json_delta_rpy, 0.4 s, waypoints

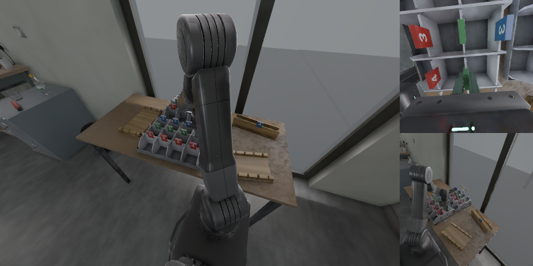R 424 217 111, 0 1 -100, 100 2 0, 10. Base. Head 19 46. Camera -93 27 691, 66 23 -72, 33 -95 0

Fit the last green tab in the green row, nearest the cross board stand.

{"arm": {"position": {"x": -0.6, "y": 0.2, "z": -12.7}, "grip": 0.00}, "head": {"pan": -0.1, "tilt": 0.0}}
